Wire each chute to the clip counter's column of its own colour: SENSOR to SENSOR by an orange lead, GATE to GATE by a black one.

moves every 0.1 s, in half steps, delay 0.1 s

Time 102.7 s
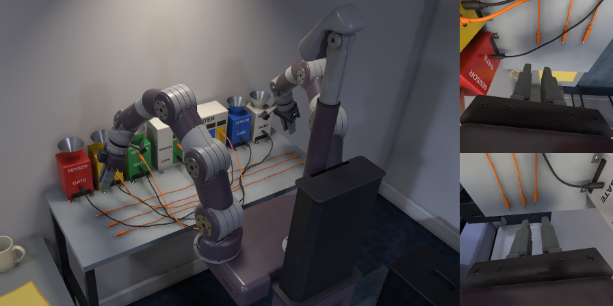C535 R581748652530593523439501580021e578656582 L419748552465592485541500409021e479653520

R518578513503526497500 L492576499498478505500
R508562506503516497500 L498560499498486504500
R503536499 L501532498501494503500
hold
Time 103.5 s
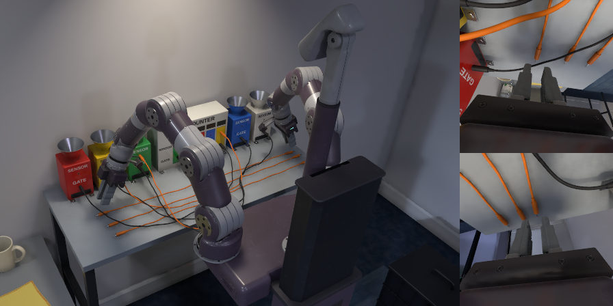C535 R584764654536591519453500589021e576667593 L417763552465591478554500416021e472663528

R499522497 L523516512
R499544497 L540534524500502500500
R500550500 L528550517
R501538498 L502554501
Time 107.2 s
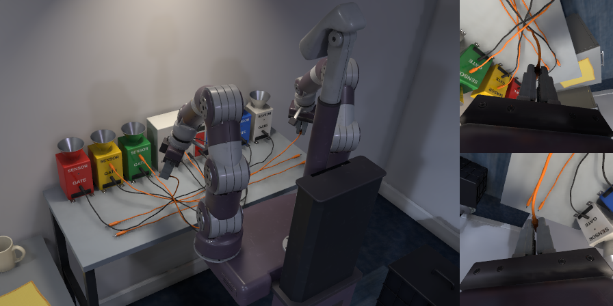C535 R585733627510595531405500532009e588641552 L470733553467594505484500401010e507638496

R468496512497464501500 L576496580501534494500
R466498511497464501500 L573498581500534496500
R466498513499464502500 L572500585502534496500
R464500517499464502500 L570504588502536496500
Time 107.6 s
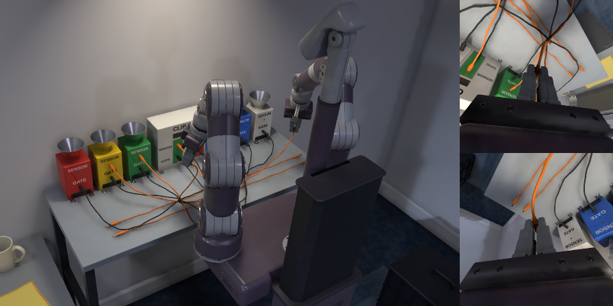C535 R578732629502595530400500506009e587641554 L485732570471595511461499408010e508639504

R462506522502464501500 L566506589503536499500
R458510525502464501500 L560508591503536499500
R456514531504464502500 L552514594504534500500
R452518538505464502500 L544520598505534502500
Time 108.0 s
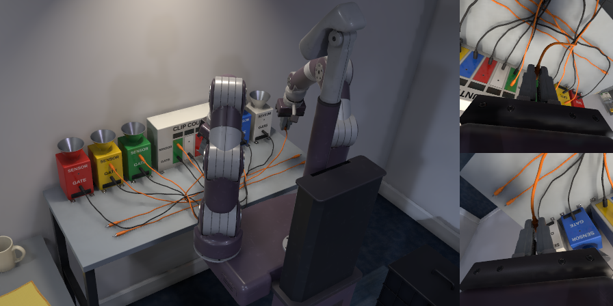C535 R570734635494595530402500479009e586642560 L499734589475595518439499421010e511643517

R450524543507466503500 L534526601506534505500
R447530549509468504500 L523532600509532504500
R447534555510472507500 L510534599511528505500
R449534556510476507500 L499534591511524505500
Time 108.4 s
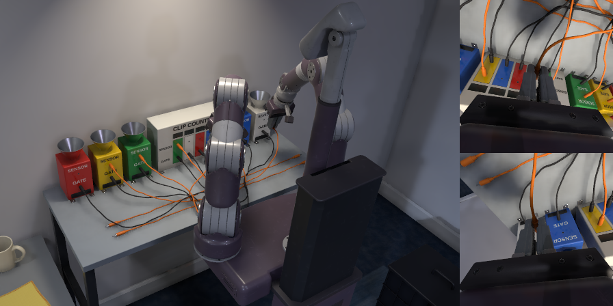C535 R559740645485594531410500456009e582646570 L505740610477594527423499436010e514651532

R456530550510482507500 L489532574511518505500
R468524538509490504500 L483524554509512504500
R482512520505496502500 L488512527
L495502506
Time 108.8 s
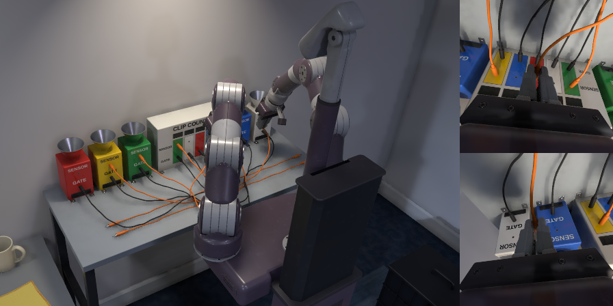C535 R551746655478591534416500446009e579653580 L502747625478591534416500446010e513660543

hold
hold
hold
hold
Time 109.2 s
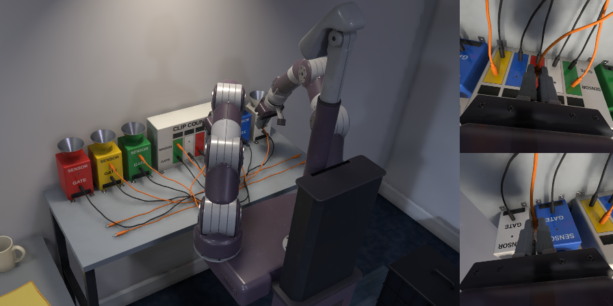C535 R551746655477591535416500446009e578654581 L502747625478591535416500446010e513661544

hold
hold
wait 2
R497498497 L502498501
R478504486 L518504513
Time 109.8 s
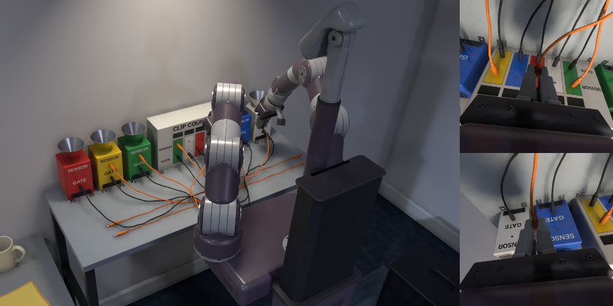C535 R551746656477591535416500446009e578654581 L502747625478591535416500446010e513661544

R460510478 L534510526
R454516480 L534516533
R461520489 L522520530
R471516502 L506518525
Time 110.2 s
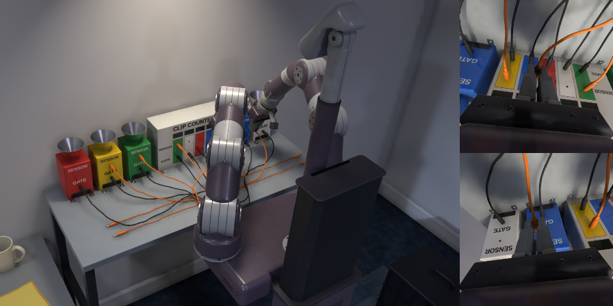C535 R543749652478591535416500446009e575654581 L508750631477591534416500446010e516665548

R478510510 L495510520
R486504511 L491504516
R491500509 L491500511
R492496507 L494498508
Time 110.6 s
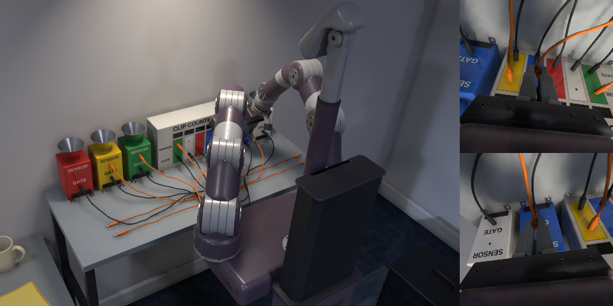C535 R539752655478591535416500446009e572657584 L508752635478591534416500446010e516670552

R492496507 L494498508
R491498511 L491496511
R490498513 L490496513
R492498512 L492498512
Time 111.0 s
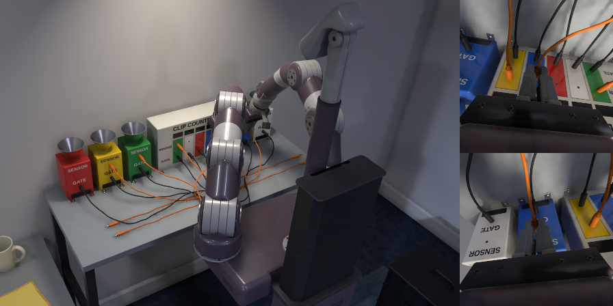C535 R538752657478591534416500446009e571658585 L506752637478592534416500445010e515672554

hold
hold
R492496512 L492496514
R487496520 L487496520
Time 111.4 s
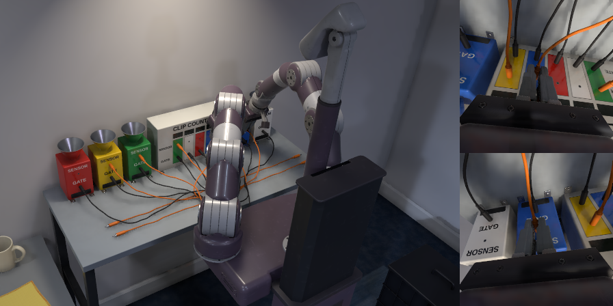C535 R537752658478591534416500446009e571659586 L506752638478591534416500445010e515673554

R486496522 L486496522504502500500
R486496522 L488496523
hold
hold
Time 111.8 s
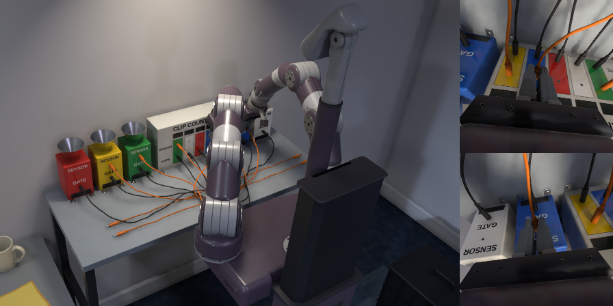C535 R536752659478592533416500446009e570661588 L505752639478592533416500446010e514676556

hold
R492496514
R494496508 L495496511
R499498502 L498498504
R501498498 L502498501
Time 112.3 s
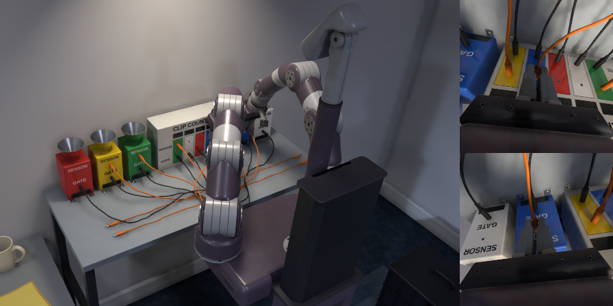C535 R536752659478592534416500446009e570661588 L505752639478592533416500446010e514675556

R502498496 L503498497
R502498496
hold
hold
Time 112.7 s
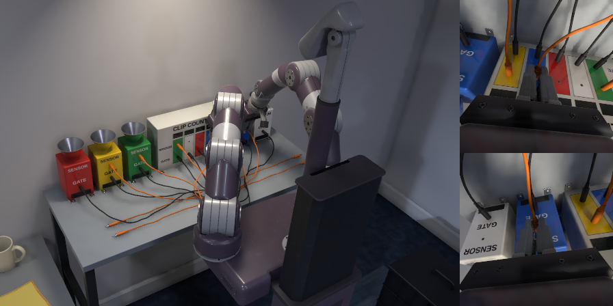C535 R536752659477591535416500446009e570659587 L505752639478591535416500446010e514674555

hold
R502498495
R503498493
hold
R504496491
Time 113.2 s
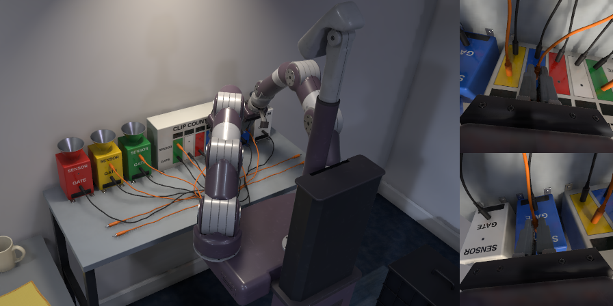C535 R536752659477591535416500446009e571659586 L505752639478591535416500446010e515673554

hold
hold
R506498492498500499511 L503498497500500500511
hold
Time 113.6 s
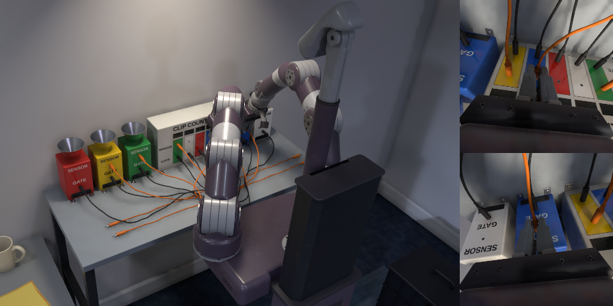C535 R536752659477591536416500446009e571659586 L505752639478591535416500446012e515673554

hold
R499496497
R497496497 L497496497
R502472490498506499500 L503472488498496499500
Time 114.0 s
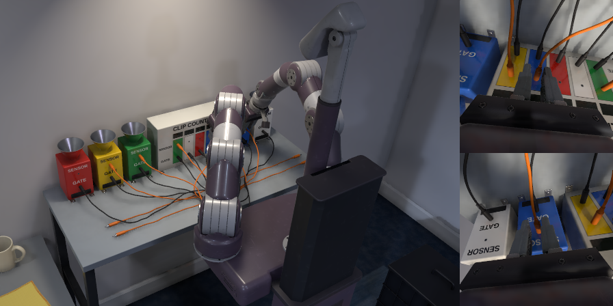C535 R537752658477591535416500446020e571659586 L506752639478591535416500446021e515674555

R512446479496512498500 L511446476496488498500
R525442468495522496500 L505442450495476496500
R540454461494530495500 L490454425495468496500
R549470463493534497500 L474470407495466496500
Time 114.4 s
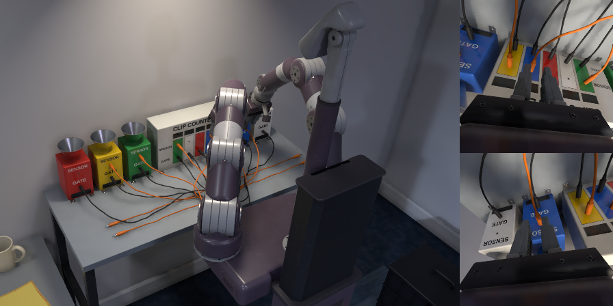C535 R541743654483592535410500456020e573654580 L506743632476592530423500436021e516668551

R555482465495534498500 L463480398495466496500
R555488465495532498500 L458486393495466496500
R555488465495530498500 L457488395495466498500
R556490468495530498500 L455490394495468498500
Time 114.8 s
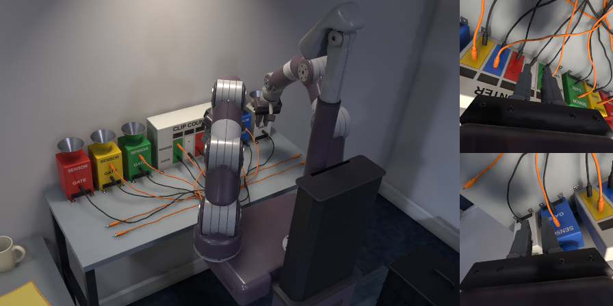C535 R552739647492594534402499478020e577648573 L498739611473594522441501419021e513656538

R557494471496532498500 L453492394495468498500
R554496472496532498500 L450494396497468497500
R553496475496532498500 L446494401499466497500
R550496481498532499500 L441496401498466499500
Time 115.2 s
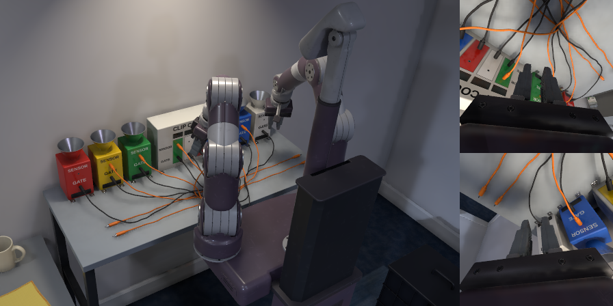C535 R564738641500595532400499501020e580646568 L488738590471595514460501408021e509648525

R550498485498534499500 L435498405497464501500
R548498491499534497500 L431500410497464501500
R545502496501534498500 L427500414497464501500
R541504501503534499500 L422502419497464501500
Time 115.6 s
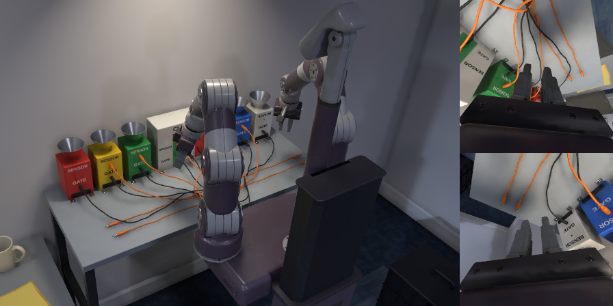C535 R574738639508595531403500525020e583645566 L474738572469595506485501401021e505643514

R539504506503536497500 L418504424498462504500
R536506512503536497500 L413506430499462506500
R532508517503534497500 L408510437499462506500
R530514520504534495500 L408516441497462507500
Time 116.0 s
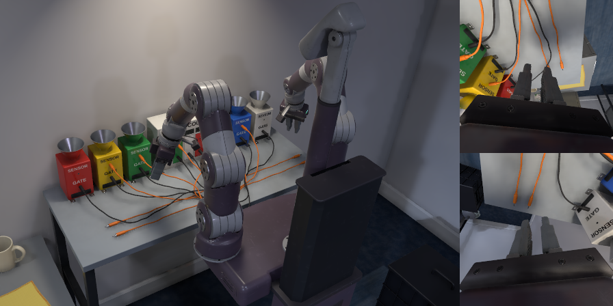C535 R582739640516594530413499549020e584646568 L457739557467594497511501401021e501643510

R528522521504536495500 L407522443497462507500
R526536520504536495500 L412532447497462507500
R524548520504534495500 L419546451497464507500
R519564515504532495500 L435562460497466507500
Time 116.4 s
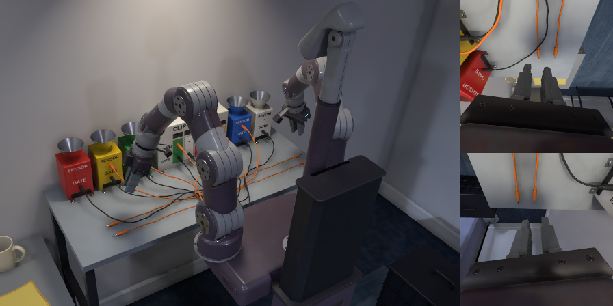C535 R588746645526593526429500570020e583650575 L438745546466593486538500407021e492646512

R514576513504528495500 L450574471497470507500
R508574506504522495500 L469572482498478505500
R504562502503514497500 L485560489500486504500
R501534498 L496534494500492504500
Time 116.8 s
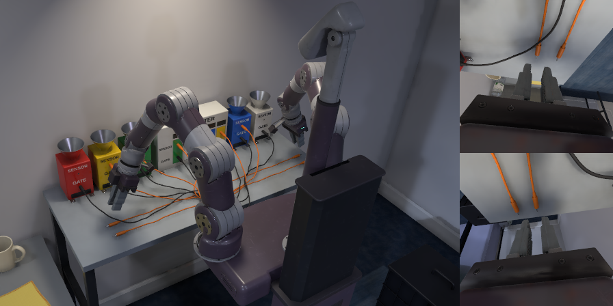C535 R591761648534592522443501582020e581659585 L428760541467592478555499416021e480655520

R502512496
R501500498502500501500 L501500498
hold
hold
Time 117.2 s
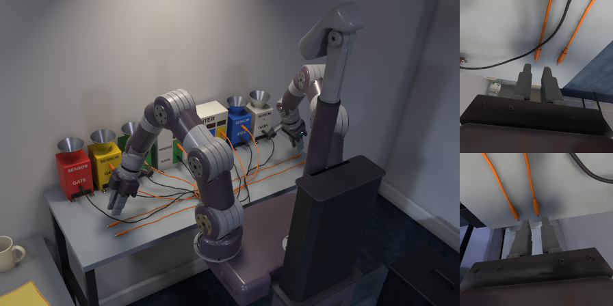C535 R591764648534591523445500583020e580662588 L428763540466591477557500418021e478657522

hold
hold
R500498500
R499498502
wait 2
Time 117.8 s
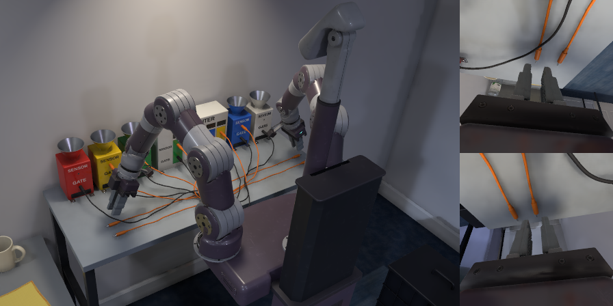C535 R590764648534591523445500583020e580662588 L428763540466591477557500418021e478658522

R501498498
hold
R501508498 L493506492
R501532498 L475522482
R501546498 L470542480
R501544498 L485558489
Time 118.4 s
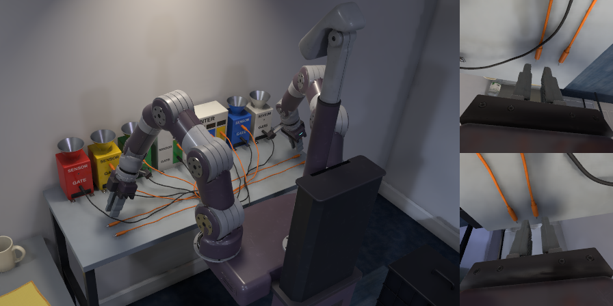C535 R591767649534591523444500583020e580664589 L426765539466591477557500418021e476659522

R501534498500500500500 L506554501
R502524496 L523528512
R502516496 L527506514
L520500509
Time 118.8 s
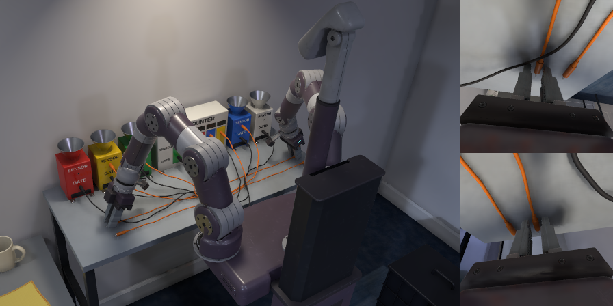C535 R590775648534591522445500583020e579669593 L425775539466591477557500418021e473665525

L511500505
L503504503
L502504501
L501502498
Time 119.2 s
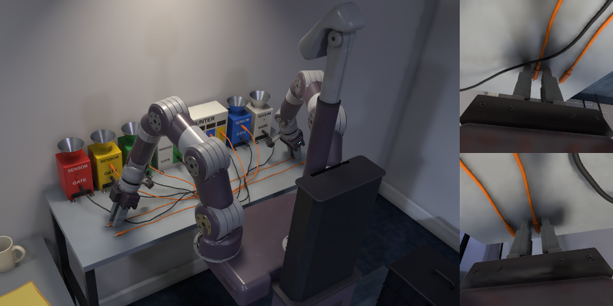C535 R590775648534591523444500583020e579670593 L428776540466591477557500418021e474666526

hold
hold
R501504498500500500480 L501502498500500500480
hold
hold
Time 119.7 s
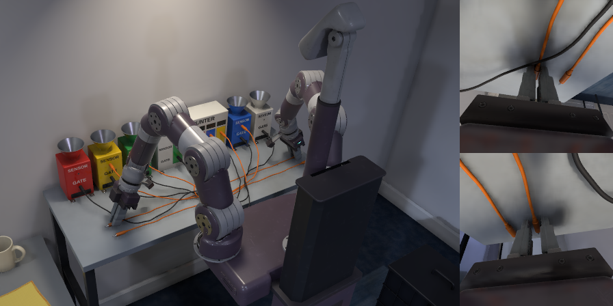C535 R590775649534591523444499583010e579670593 L428776541466591477557501418010e474666526

hold
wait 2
R503474493498498499500 L507472494499502497500
R505442485498496499500 L510440492499504497500
R507414475499492502500 L518414484501508498500
